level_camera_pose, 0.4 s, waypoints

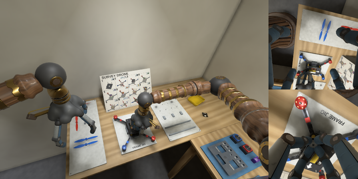R 84 770 455, 0 100 0, -100 0 -3, 14, tips 0 -17 177, 18 -1 178, 1 16 175, -15 5 176. L -241 532 317, 0 100 0, -97 0 23, 150, tips 0 85 179, 85 0 179, 0 -85 179, -85 0 179. Base. Camera 852, 4 68 74, 100 -6 0
R521693364500600500400500497014t500500500i500500500m500500500r500500500 L440633329500600500403500523150t500500500i500500500m500500500r500500500 B500500500

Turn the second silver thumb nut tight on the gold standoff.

R521693364500600500418500557000t500514491i477505486m498484490r519489489
